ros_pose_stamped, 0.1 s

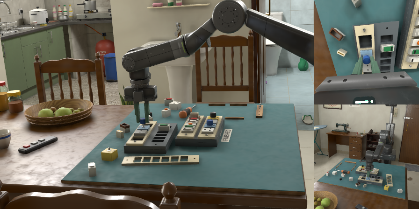R 792 -142 89, 0 0 -100, -100 1 0, 22. Base. Camera 413 1401 573, 20 -94 -26, -98 -19 -7
pose: {position: {x: 0.7923, y: -0.1417, z: 0.0887}, orientation: {x: -0.703, y: 0.711, z: 0.001, w: 0.001}}
gripper: {position: 0.0218}
base: {forward: 0.0000, left: 0.0000, turn_left: 0.000}

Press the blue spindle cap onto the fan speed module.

pose: {position: {x: 0.7926, y: -0.1416, z: 0.0821}, orientation: {x: -0.703, y: 0.711, z: 0.001, w: 0.002}}
gripper: {position: 0.0000}
base: {forward: -0.0001, left: 0.0001, turn_left: 0.000}
